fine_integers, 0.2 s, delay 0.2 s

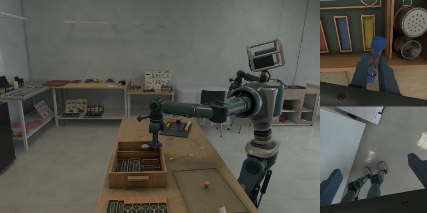R 372 -376 1164, 21 11 -97, -18 -97 -15, 110. L 324 662 1086, 1 0 -100, 50 -87 1, 17. Base. Camera -416 1499 1577, 63 -74 -25, -76 -65 2
37195,-37639,116360,-29783,3026,-3005,11000,32402,66245,108578,30301,8080,207,1678,0,0,0

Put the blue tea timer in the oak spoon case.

37200,-37632,116360,-29789,3028,-3002,11000,28585,72257,108581,29063,11875,139,1094,1,0,0
